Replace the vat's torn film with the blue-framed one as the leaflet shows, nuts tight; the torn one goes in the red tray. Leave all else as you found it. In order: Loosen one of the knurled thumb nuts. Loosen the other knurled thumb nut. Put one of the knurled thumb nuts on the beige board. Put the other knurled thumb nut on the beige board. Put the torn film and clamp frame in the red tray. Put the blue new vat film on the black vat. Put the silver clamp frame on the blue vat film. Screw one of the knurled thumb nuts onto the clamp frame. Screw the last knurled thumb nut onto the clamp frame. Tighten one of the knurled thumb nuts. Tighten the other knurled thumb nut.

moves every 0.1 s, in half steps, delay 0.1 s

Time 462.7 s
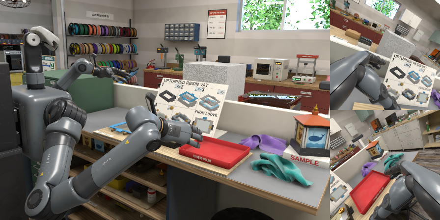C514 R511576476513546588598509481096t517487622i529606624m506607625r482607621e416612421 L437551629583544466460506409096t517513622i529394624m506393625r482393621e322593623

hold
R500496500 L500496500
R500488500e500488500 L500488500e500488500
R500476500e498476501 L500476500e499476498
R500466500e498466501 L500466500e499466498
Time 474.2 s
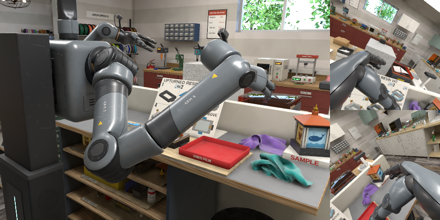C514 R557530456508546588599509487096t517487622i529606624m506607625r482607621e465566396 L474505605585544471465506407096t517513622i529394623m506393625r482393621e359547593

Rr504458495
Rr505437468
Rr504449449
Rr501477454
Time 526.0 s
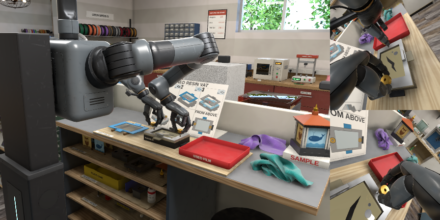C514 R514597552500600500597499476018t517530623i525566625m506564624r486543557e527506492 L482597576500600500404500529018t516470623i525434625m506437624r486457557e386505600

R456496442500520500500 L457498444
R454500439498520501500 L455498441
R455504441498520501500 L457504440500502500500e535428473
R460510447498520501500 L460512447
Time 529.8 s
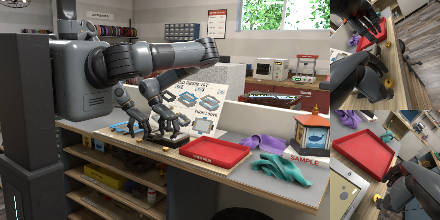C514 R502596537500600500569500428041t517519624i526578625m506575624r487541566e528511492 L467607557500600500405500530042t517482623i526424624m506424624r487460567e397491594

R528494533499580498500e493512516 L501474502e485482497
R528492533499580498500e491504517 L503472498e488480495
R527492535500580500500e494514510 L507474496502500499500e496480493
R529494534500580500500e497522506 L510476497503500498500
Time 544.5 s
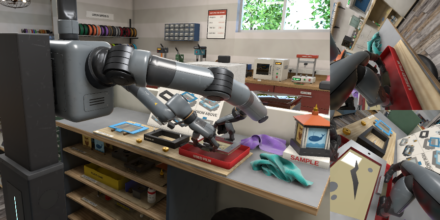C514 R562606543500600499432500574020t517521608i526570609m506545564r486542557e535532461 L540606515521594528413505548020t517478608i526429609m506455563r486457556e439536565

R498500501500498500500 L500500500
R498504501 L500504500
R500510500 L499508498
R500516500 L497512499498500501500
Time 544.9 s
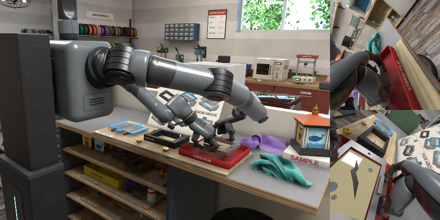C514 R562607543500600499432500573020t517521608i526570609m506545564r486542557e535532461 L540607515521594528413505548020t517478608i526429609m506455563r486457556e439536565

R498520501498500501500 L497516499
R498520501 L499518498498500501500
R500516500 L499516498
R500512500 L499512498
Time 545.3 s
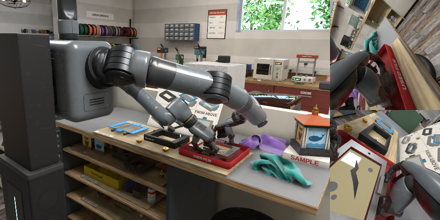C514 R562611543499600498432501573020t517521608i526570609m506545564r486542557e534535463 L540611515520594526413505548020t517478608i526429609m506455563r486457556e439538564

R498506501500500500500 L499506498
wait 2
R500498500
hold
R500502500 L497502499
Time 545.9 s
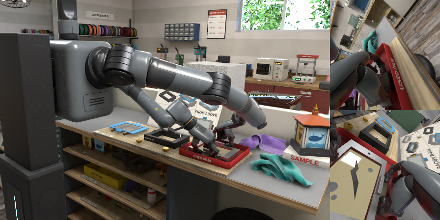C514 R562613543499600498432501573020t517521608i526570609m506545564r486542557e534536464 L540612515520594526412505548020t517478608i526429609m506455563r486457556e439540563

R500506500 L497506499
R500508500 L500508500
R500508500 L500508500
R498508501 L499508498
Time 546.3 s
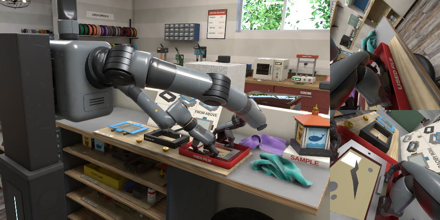C514 R563614543499600498432501573020t517521608i526570609m506545564r486542557e534536464 L540614515520594526413505548020t517478608i526429609m506455563r486457556e439541563

R497508499 L497506499
R497508499 L497506499
R500498500 L500498500
L499498498
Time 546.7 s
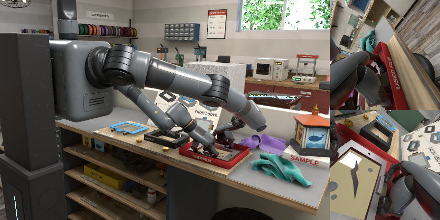C514 R562615543499600499432501573020t517521608i526570609m506545564r486542557e533537465 L540615515520594526412505548020t517478608i526429609m506455563r486457556e439542562

L500498500
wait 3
R498500501t502510497i499489495 Lt502490497i499510496
Rt501504499i500496498 Lt501496499i500504499
Rt500499500i500501500 Lt500501500i500499500
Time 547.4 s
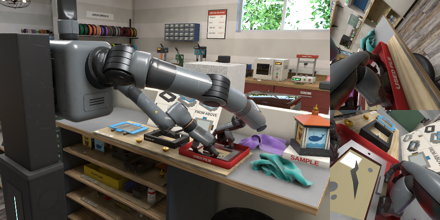C514 R563615543499600498432501573020t517521608i526570609m506545564r486542557e534537465 L540615515520594526413505548020t517479609i526429609m506455563r486457556e439542562

hold
Rt500497500i500502500 Lt500502500i500497500
R499500498t500497500i500503500 Lt500504500i500496500m500500501r500501501
Rt500495500i501506500m500500501r500500501 Lt500507501i501493501m500501505r500501505
Rt500495501i500507501m500499505r500499502 Lm500502507r500501506
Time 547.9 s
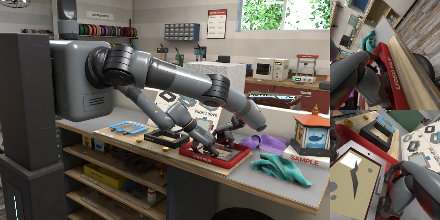C514 R562615543499600498432501573024t517518608i526572609m506545564r486542557e534537465 L540614515520594526413505548023t517480608i526426609m506455563r486457556e439542562

Rm500498507r500498508 Lm500502507r500501505
Rm500499507r500499507 Lt500501500i500499500m500500506r500501505
Rt501500500m500500506r500499506 Lm500499505r500501504
Rr500500506 Lr500501504
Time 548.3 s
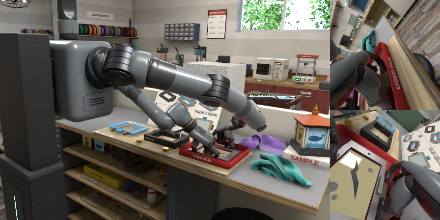C514 R562615543499600498432501573031t517514609i527579610m506543571r487541564e534537465 L540615515520594527413505548030t517486609i527421610m506457572r487459564e439541562

R500498500r500500507 L499498498
R500482500 L499482498
R498464501m500500501 L498464501
R495446503r500500498 L496448505
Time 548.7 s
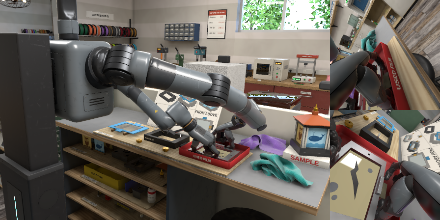C514 R562614543499600498432501573031t517514609i527579610m506543574r487540570e534536464 L540613515520594526413505548031t517486609i527421610m506456575r487460567e439541563

R491438508r500500496 L491440508
R471448521 L471450521
R448466539 L448466539502500499500e465472559
R429484554 L429484554
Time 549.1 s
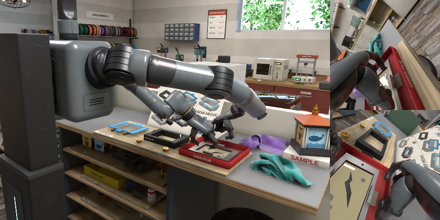C514 R559602545499600499432501573031t517514609i527579610m506543575r487541568e535530461 L537602517520594527413505548031t517486609i527421610m506456575r487460567e437534569

R418494563 L420496562503500498500
R415500562 L416502563
R417500561 L416502563503500498500e425492559
R417500561 L415502562
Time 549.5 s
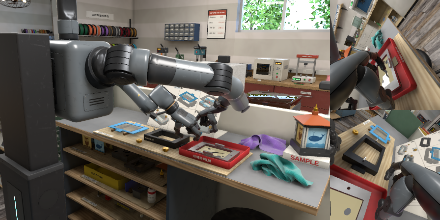C514 R543600558499600498432501573031t517514609i527579610m506543575r487540567e535529465 L520599530523593529413506549031t517486609i527421610m506456575r487460567e423532585

R417498561 L415502562504500500500
R415498562 L415502562504500500500
R415500562 L414502563503500498500
R415500562 L414502563503500498500e401482528
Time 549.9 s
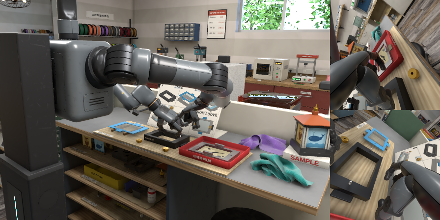C514 R525600572499600498432501573031t517514609i527579610m506543575r487540567e534529475 L502599543524592531413506549031t517486609i527421610m506456575r487460567e404530596

R417498561 L415504562e402474521
R419498560 L418502563504500500500
R417500561 L417502561503500498500
R415500562 L415500562503500498500
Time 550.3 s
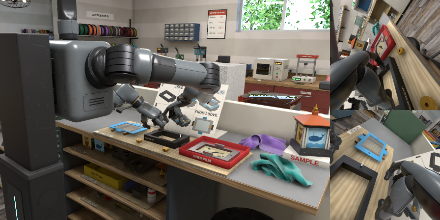C514 R504600588499600498432501573031t517514609i527579610m506543575r487540567e528530491 L482599559527590534413507549031t517486609i527421610m506456575r487460567e374526601

R415500562502500499500 L415502562503500498500
R415498562 L416502563503500498500
R417498561 L417500561
R417498561 L417500561502500499500
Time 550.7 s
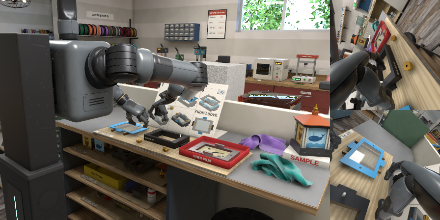C514 R488600600499600499432501573031t517514609i527579610m506543575r487540567e521530502 L465599571528589536413508550031t517486609i527421610m506456575r487460567e356521598

R417498561 L418502563503500498500
R423500555 L422500558503498498500
R430500551 L430500551503498498500
R447500540503500498500 L447502540
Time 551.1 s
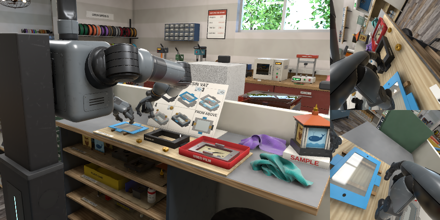C514 R470600613499600499432501573031t517514609i527579610m506543575r487540567e507532516 L447599585530588538413508549031t517486609i527421610m506456575r487460567e337514588

R465500527 L465502527
R485500513 L483500514
hold
hold
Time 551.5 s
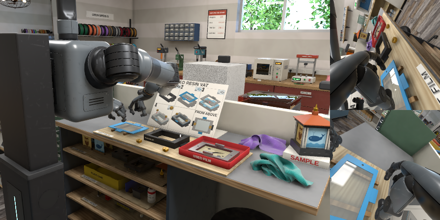C514 R461600620500600500432500573031t517514609i527579610m506543575r487540567e497533522 L439599591530587539413508549031t517486609i527421610m506456575r487460567e330511582

hold
hold
hold
R500514500 L500514500502500499500
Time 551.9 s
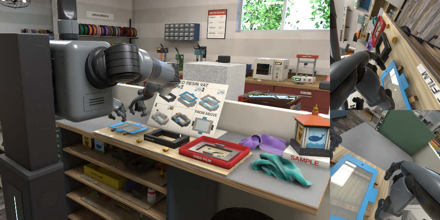C514 R461600620500600500432500573031t517514609i527579610m506543575r487540567e498533522 L439599591530587539413508549031t517486609i527421610m506456575r487460567e330511582

R502528499 L502530499
R502536499500498500500 L501540502
R500536500 L501540502
R499532498 L498534501
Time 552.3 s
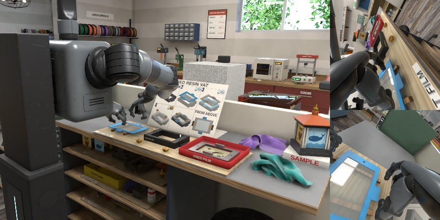C514 R462605620500600500431500573031t517514609i527579610m506543575r487540567e496536522 L439604591530587540413508549031t517486609i527421610m506456575r487460567e330517583

R499528498 L499528498
R502524499 L499524498
R500520500 L500522500
R500512500 L500512500
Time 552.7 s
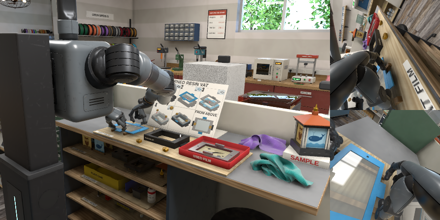C514 R462612620500600500431500573031t517514609i527579610m506543575r487540567e492541522 L439612592530587540413508549031t517486609i527421610m506456575r487460567e330525583

hold
hold
hold
hold
Rt500503499i500497499 Lt501498498i500503499
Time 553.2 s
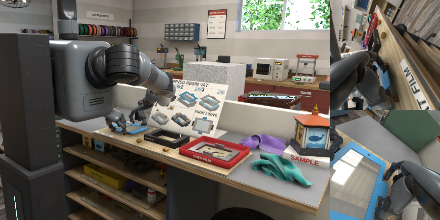C514 R462613620500600500431500572031t517514609i527579610m506543575r487540567e492542522 L439613591530587540413508549031t517486609i527421610m506456575r487460567e330525583

Rt500508499i499492499 Lt500493498i499508499
Rt500511499i499488499 Lt500489499i499512499
Rt500503499i500499499 Lt500498499i500501499
Rt500503499i500499498m500500498r500500498 Lt501497499i500502498m500501498r500500498
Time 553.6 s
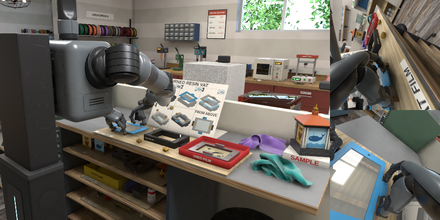C514 R462613620500600500431500573020t517521608i526571610m506543575r487540567e492541522 L439613591530587540413508549020t517479608i526429609m506456575r487460567e330525583

Rm500500497r500500497 L500502500t501497499m500500497r500500497
Rt500504499i500497499m500500497r500500497 Lt501496499i500504499m500500497r500500497
Ri500496499m500500497r500500497 Lt500495499i499505499m500500497r500500497
Rt501505499i500495499m500500497r500500497 Lt500494499i499506499m500500497r500500497
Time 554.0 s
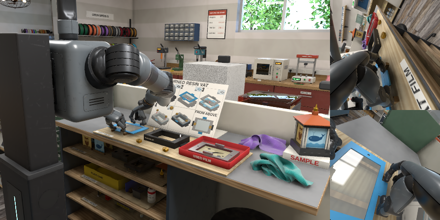C514 R462613620500600500431500573019t517522607i526572608m506544572r487541564e492541522 L439613592530587540413508549020t517479607i526429608m506456572r487459564e330525583

Rt501506499i500494499 Lt500493499m500500497
Rt501507498m500500498r500501498 Lt501492498i500507498m500500497r500499498
R500498500t501508498i500493498m500501498r500501498 L500500500t501491498i500508498r500499498
R500488500t501509498i500492498 L500488500i499509497m500500498
R500476500i499492497m500500498 L500476500t501490497
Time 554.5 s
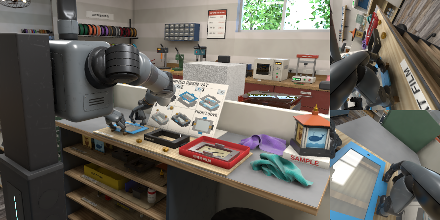C514 R462613620500600500431500573019t517522608i526572609m506544568r487542560e493541522 L439612591530587540413508549020t517479608i526429609m506456567r487459560e330524583

R502466499t501510497i499491497m500500498r500500499 L500466500t501489497i499510497m500500498r500499499
R502460496 L501460497
R509450492t501511496i499489496m500500498r500501498 L509450492t501488496i499511496m500499498r500499498
R522448483498500501500 L523448484t501487496i499512495
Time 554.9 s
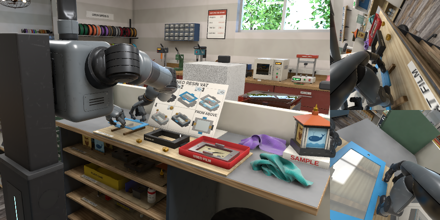C514 R462606620500600500431500573019t517522608i526572609m506544566r487542559e496537521 L439606591530587540413508549019t517479608i526429609m506456566r487458559e330519583

R546464467t501513496i499488495 L546464467502502499500t502486496r500500498
R566486451 L565486449m500500499e550508540
R578498442 L577498440
R581500440m500501499r500500499 L580498438
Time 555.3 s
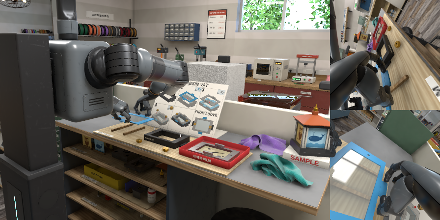C514 R471599613500600500431500573019t517522608i526572609m506544565r487543558e508531515 L448598584531586540414508550020t517478608i526429609m506455564r486457557e337515588

R580502438 L577498438
R578500439 L576498439
R579500441500500500500 L577500438
R579502441 L578500439e601530523
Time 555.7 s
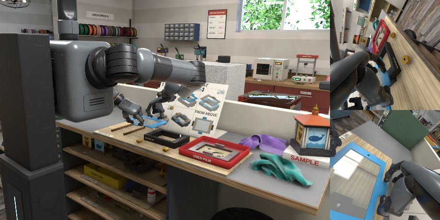C514 R490598598500600500432500573020t517522608i526572609m506545564r486542557e524529498 L467598569531586540414508550020t517478608i526429609m506455564r486458556e360526598

R579502441 L578498439e605526514
R577502445 L575498441500502500500
R565504452 L563500448
R550506462500502500500 L548504459
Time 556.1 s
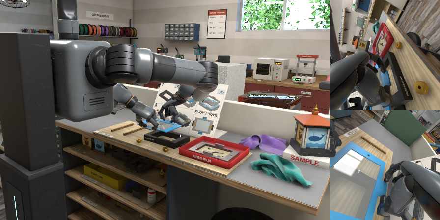C514 R505599586500600500432500573020t517522608i526572609m506545564r486542557e530529487 L482598558530586540414507550020t517478608i526429609m506455564r486458556e377530600

R529516479 L529514474
R514522492 L512520489
R505516502 L503514498
hold
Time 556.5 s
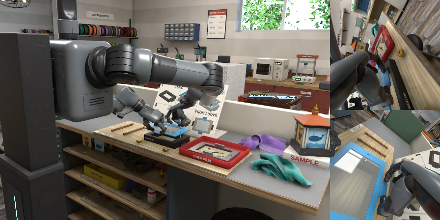C514 R512602580500600500432500573020t517522608i526572609m506545564r486542557e531531482 L489602552530586540414507550020t517478608i526429609m506455564r486458556e387535599

hold
R500500500500500500500 L500498496
hold
R500500500499500498500 L499500498498502497500
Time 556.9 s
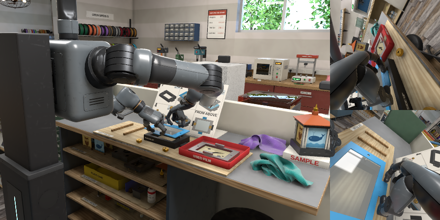C514 R512603581500600500432500573020t517522608i526572609m506545564r486542557e531531482 L489602552531586540414507550019t517478609i526429609m506455564r486458556e387535599

R500500500498502497500 L499500498
R500502500 L499502498t502488496i499511496
R500506500 L499506498t502487495i499512495
R502510499t503513495m500500499 L499508498t502486495i499513495
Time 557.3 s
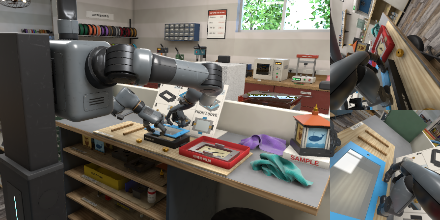C514 R512603580501600499432501574020t516522608i526572609m506545564r486542557e531530482 L489602552532586539414509551019t517478609i526429609m506455564r486458556e386537598

R503512501 L499510498
R501510502 L499510498
R498510501 L499510498
R498510501 L499510498
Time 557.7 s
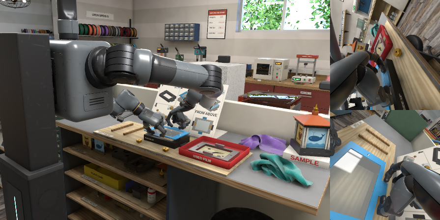C514 R512605580501600499432501574020t517522608i526572609m506545563r486542557e531531483 L489604552532586539414509551019t516478609i526429609m506455564r486458556e386538598

R500512500 L499510498
R500510500 L499510498
R500510500 L499510498
R500510500 L499510498
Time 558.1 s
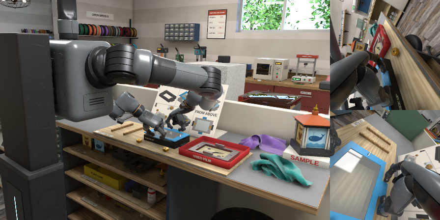C514 R512608580501600499432501574020t517522608i526572609m506545563r486542557e530533483 L489607552532586539414509551019t516478609i526429610m506455564r486458556e386540597

R500506500 L499508498
hold
hold
Rt502512496i499490496 Lt502488496i499511496
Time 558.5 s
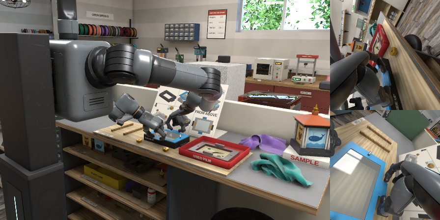C514 R512609580501600499432502574020t517522608i526572609m506545563r486542557e530533483 L489608552532586539414509551020t516479609i526430609m506455564r486458556e385541597

Rt501505499i500496499 Lt501495498i500505498
Rt500499500i500501500 L499500498500500500500t500501500i500499500
hold
Rt500498500i500502500 Lt500502500i500497500
R498502501t500495500i500504500m500499502r500499502 L500500500500500500500t500503500i500497500
Rt500493501i500506501m500499507r500499505 Lt500505500i500495500m500500502r500501502
Rm500499508r500499505 L501500502t501506501i501494501m500501505r500501505
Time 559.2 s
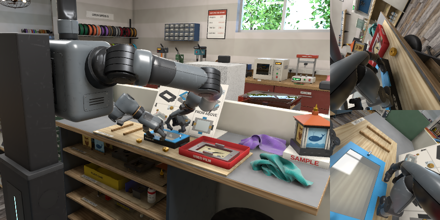C514 R512609580501600499433501574023t517520608i526574609m506545563r487542557e530534483 L489608552533586539414510551023t516480609i526427609m506455564r486458556e385541597

Rm500499507r500499506 Lt501504500m500502507r500501505
Rm500500505r500499505 Lm500501507r500501506
R500498500t501499500 L500498500m500500506r500501505
R502484499r500500502 L500484500r500501504
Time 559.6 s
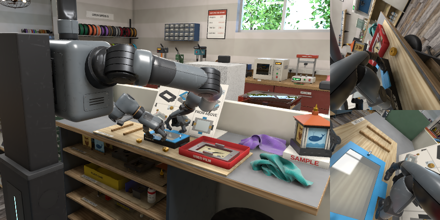C514 R512609581501600499433501574030t517515609i527578610m506543573r487540565e530534483 L489608552533586539414510551030t517486609i527421610m506457571r487459562e385541597

R503468498m500500501 L502468499e507472508
R517462486m500500501 L518464487498500501500r500500501
R535466469 L541468475498500504500m500500501
R554480453 L563478462496500505500
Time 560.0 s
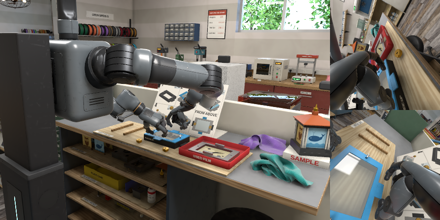C514 R515603578502600499432502574030t517514609i527578610m506544575r487540566e532529479 L492602550532587538414510551030t517486609i527421610m506456574r487460566e391536598

R569490443 L578488451494500506500
R576494439499498503500 L583492448494498506500e595496469
R577494438 L583492448494498506500e594492463
R575494437 L582494449494500506500e587496455
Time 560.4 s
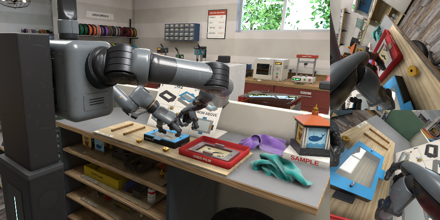C514 R530600566500600499432501573031t518514609i527578610m506544575r487540566e535528467 L509600539528590534414508550030t517486609i527421610m506456575r487460566e412535591

R573496438500500500500 L583492448495500503500e583498448
R576494439 L583492448495500503500e579494444
R575496437 L582494449493500504500e572494441
R569496443500500500500 L576492452493500504500
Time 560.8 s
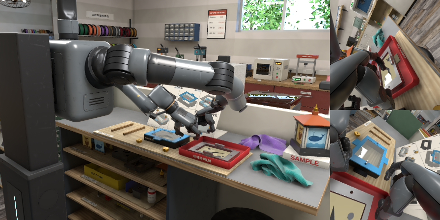C514 R546599551500600499432501573031t518514609i527578610m506544575r487540566e536527458 L527599528524592530413506549030t517486609i527421610m506456575r487460566e429534579

R561496449 L569492456495500503500
R546496460 L553494468497500502500
R531498473500500500500 L535496480
R515498487 L520496491497500499500
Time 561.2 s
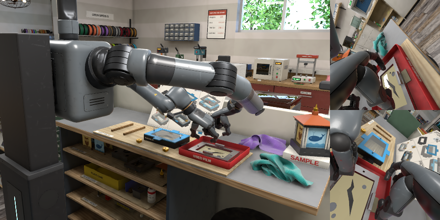C514 R559598541500600500432500573031t518514609i527578610m506544575r487540566e536527455 L541598519520594527413505549030t517486609i527421610m506456575r487460566e439533568

hold
hold
hold
R500514500 L500516500
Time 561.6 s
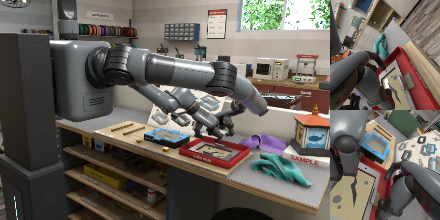C514 R560598540500600500432500573031t518514609i527578610m506544575r487540566e536527454 L543597518521594526413506549030t517486609i527421610m506456575r487460566e439533567

R502530499500498500500 L501532502502500499500
R502540499 L501540502
R502540499 L501542502502498499500
R500536500 L501538502
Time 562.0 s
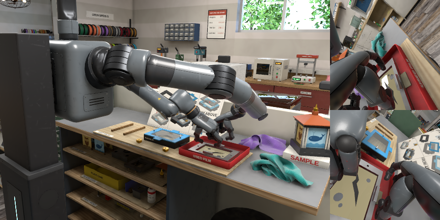C514 R560603540500600500431500573031t518514609i527578610m506544575r487540566e535530456 L543603518521594527413506549030t517486609i527421610m506456575r487460566e439537565

R499530498 L500530500500500500500e501510490
R497524499 L498524501
R500520500 L498520501
R500512500 L500512500
